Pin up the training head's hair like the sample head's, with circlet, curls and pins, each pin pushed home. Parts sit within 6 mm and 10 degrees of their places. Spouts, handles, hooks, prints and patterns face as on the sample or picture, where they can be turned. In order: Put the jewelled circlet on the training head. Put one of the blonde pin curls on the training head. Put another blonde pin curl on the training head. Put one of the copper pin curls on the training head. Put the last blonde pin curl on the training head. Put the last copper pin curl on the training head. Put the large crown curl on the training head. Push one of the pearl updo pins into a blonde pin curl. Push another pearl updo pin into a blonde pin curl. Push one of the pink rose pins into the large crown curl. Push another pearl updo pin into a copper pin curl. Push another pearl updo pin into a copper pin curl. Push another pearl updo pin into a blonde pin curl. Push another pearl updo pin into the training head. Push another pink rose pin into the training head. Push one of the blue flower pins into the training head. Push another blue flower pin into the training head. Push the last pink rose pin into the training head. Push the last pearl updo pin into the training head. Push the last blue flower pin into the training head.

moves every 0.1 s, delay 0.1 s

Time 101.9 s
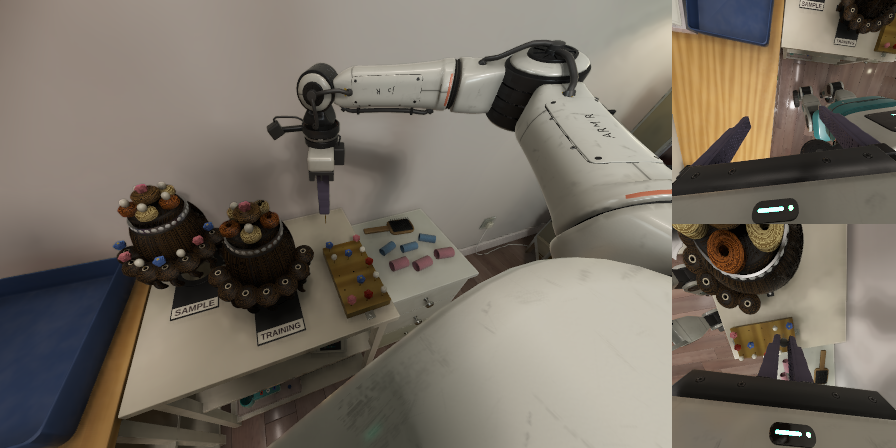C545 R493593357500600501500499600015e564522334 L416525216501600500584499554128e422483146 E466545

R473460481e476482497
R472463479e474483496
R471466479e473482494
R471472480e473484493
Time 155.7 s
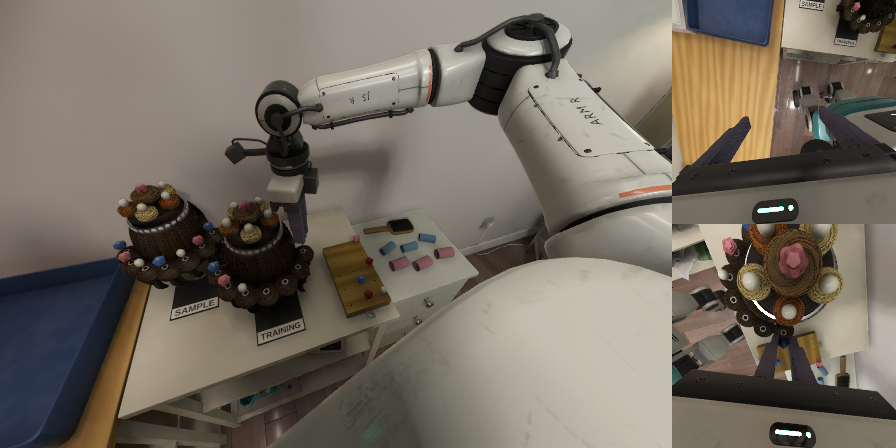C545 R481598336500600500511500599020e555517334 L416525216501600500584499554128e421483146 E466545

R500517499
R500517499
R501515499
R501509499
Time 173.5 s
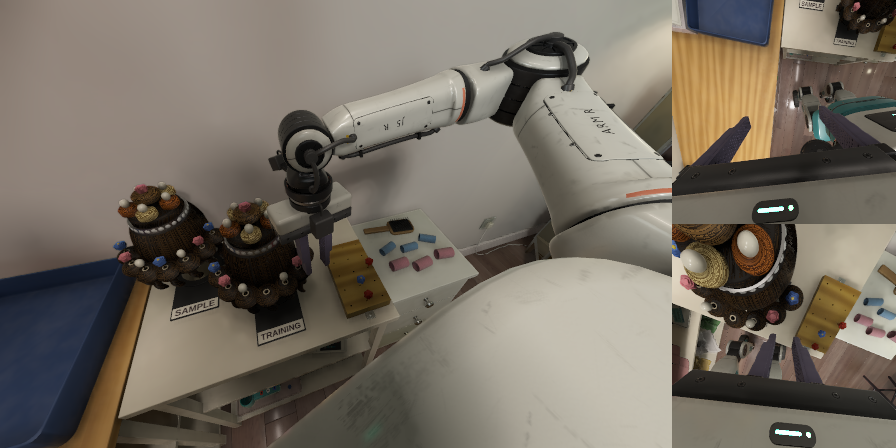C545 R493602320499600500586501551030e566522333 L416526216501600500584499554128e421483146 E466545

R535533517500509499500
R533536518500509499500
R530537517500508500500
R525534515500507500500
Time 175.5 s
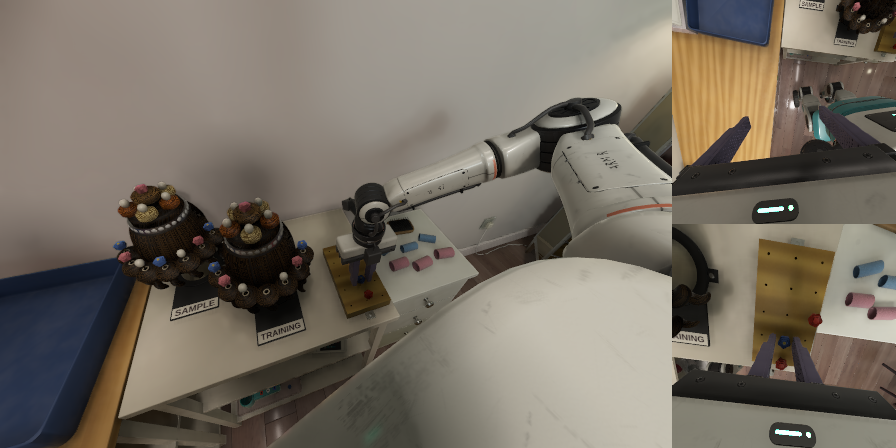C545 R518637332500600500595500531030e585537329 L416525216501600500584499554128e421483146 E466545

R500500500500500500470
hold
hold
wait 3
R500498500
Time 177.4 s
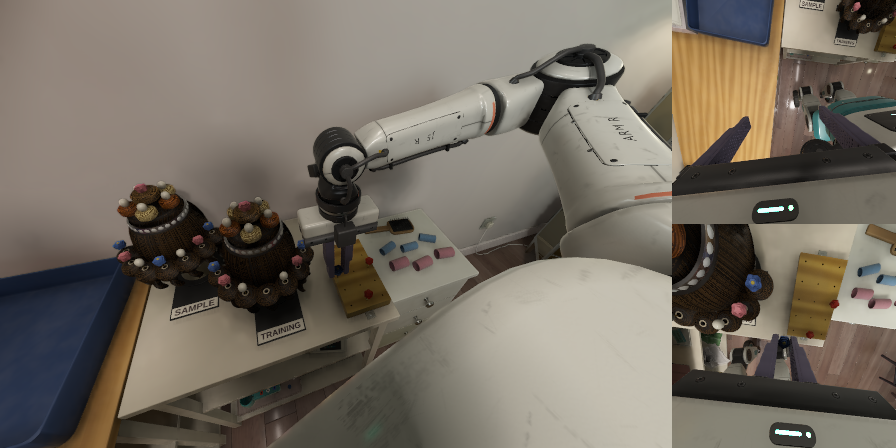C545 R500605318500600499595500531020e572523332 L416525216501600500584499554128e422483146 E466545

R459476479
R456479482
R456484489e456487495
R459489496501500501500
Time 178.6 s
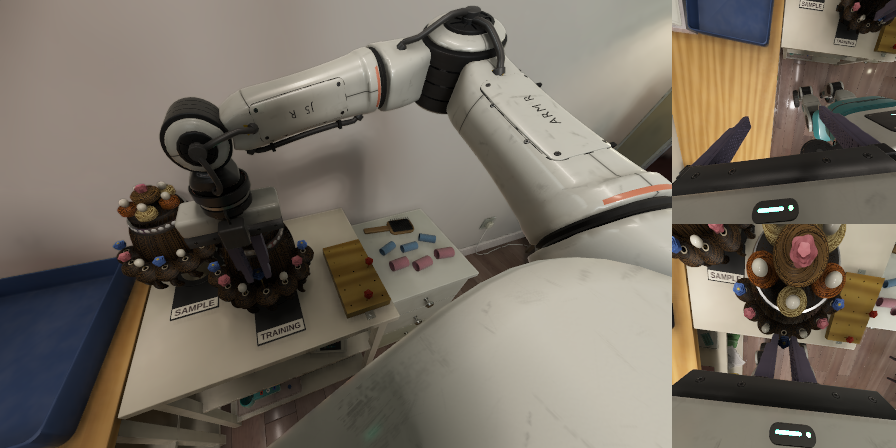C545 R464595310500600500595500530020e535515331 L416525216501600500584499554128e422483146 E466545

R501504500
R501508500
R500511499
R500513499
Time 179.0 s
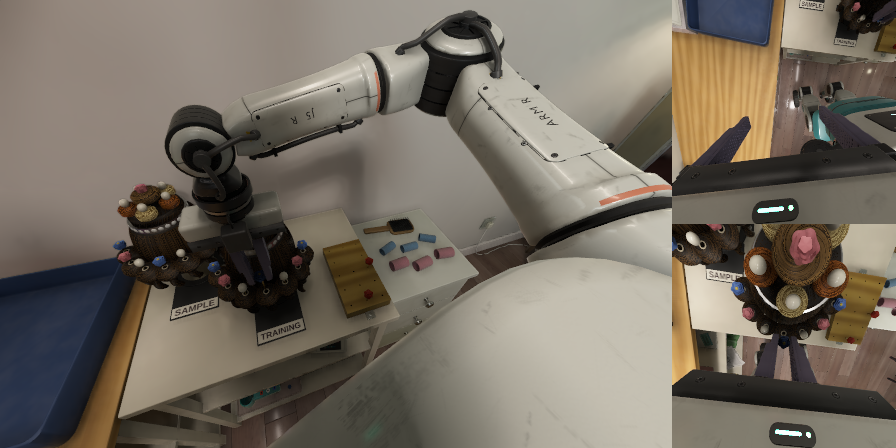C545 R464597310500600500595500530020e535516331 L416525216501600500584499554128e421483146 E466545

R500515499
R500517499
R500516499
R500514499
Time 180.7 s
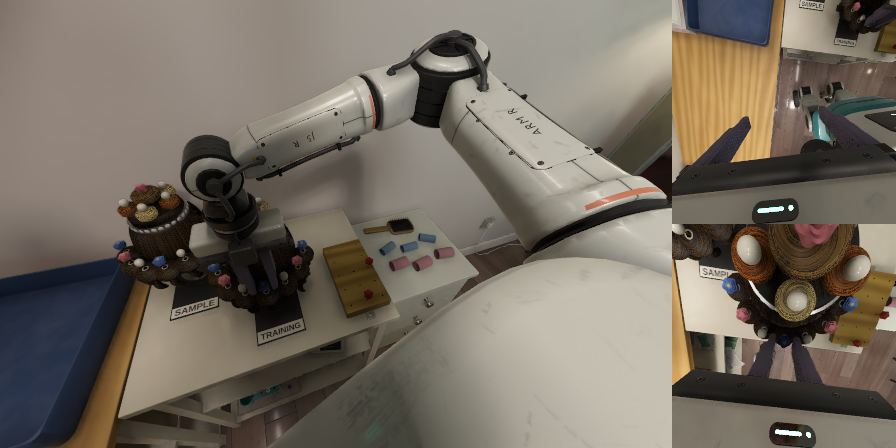C545 R464604309500600500595500530030e534520332 L416525216501600500584499554128e422483146 E466545

R509477508
R518476515500499500540
R527476521500499500540
R532477525500500500540
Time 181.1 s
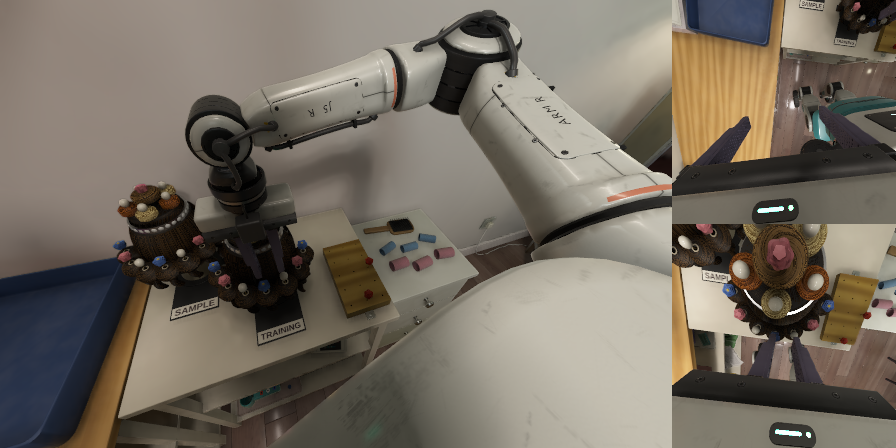C545 R470593314500600500595500531030e541516332 L416525216501600500584499554128e422483146 E466545

R535479528500500500540e541493500
R537480529500500499531
R536482529
R533484527
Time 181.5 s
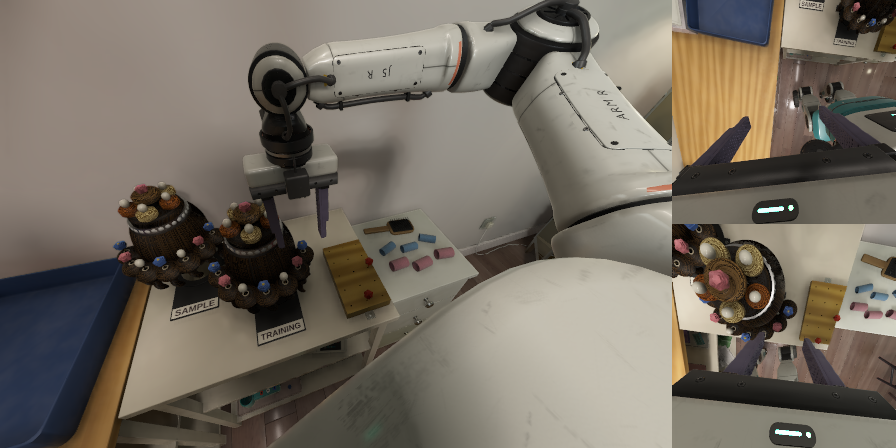C545 R486584326499600500595501531070e559514332 L416525217501600500584499554128e421483146 E466545

R528487523
R522491518
R512495510
hold
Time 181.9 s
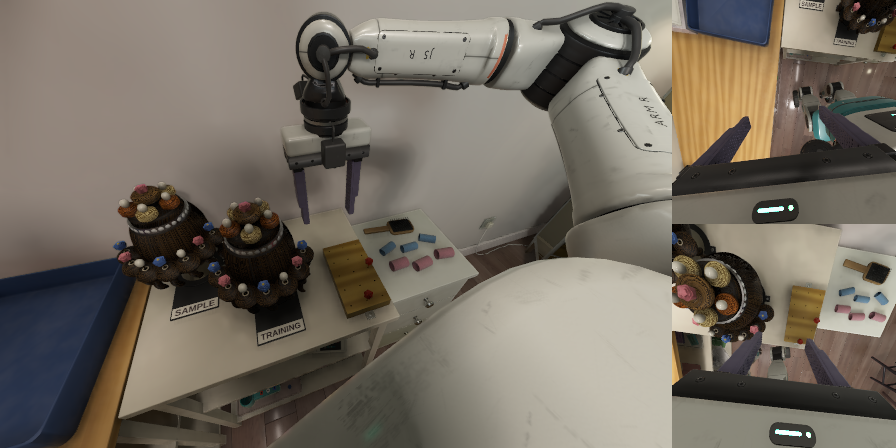C545 R498579335500600500595500531080e572515330 L416525216501600500584499554128e421483146 E466545

R500500500
hold
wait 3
R500501499
hold
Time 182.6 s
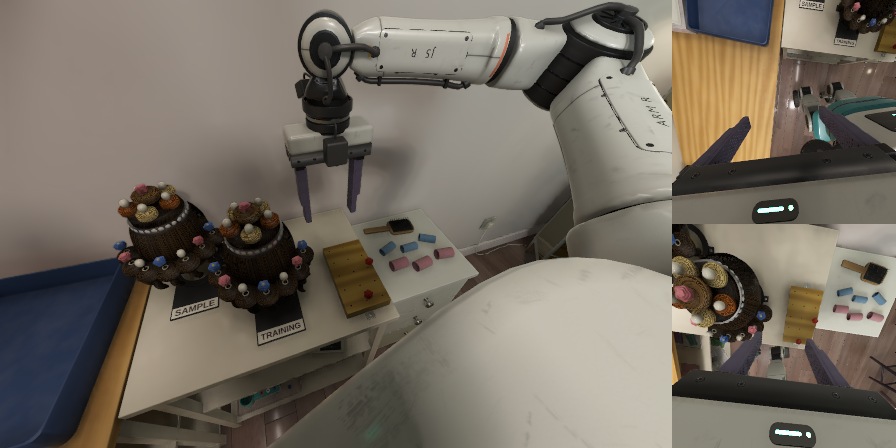C545 R498579336500600500595500531080e573515330 L416525216501600500584499554128e421483146 E466545

hold
hold
hold
hold
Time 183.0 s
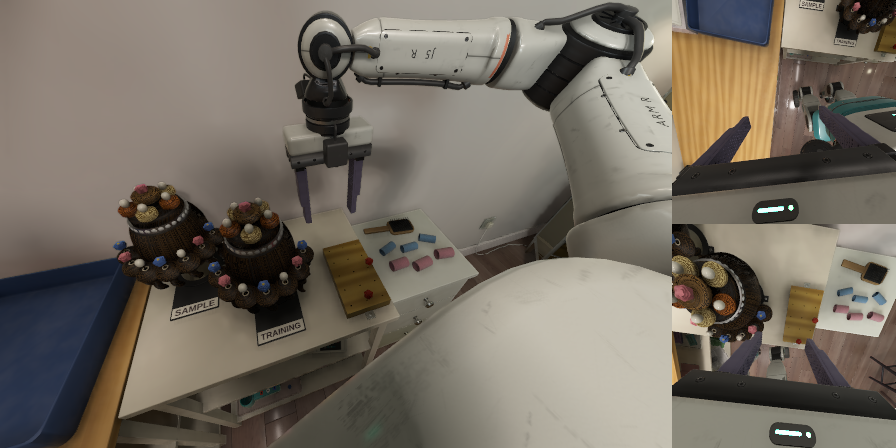C545 R498579335500600500595500531080e573515330 L416525216501600500584499554128e421483146 E466545

hold
hold
hold
hold
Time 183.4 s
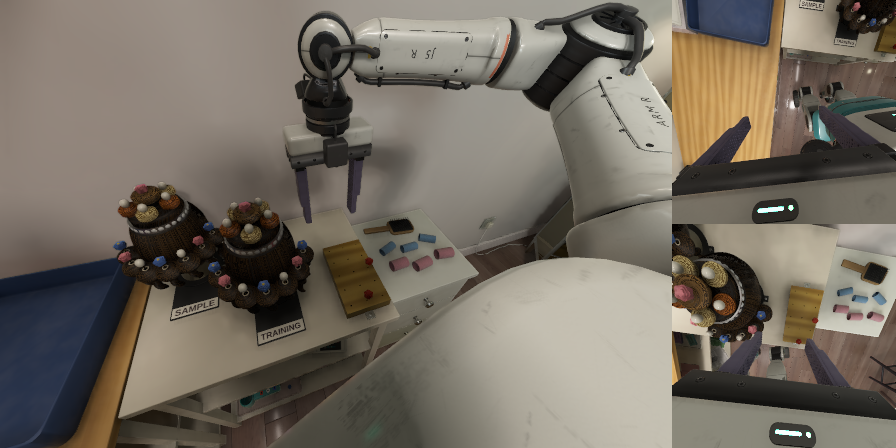C545 R498579335500600500595500531080e573515330 L416525216501600500584499554128e421483146 E466545

done
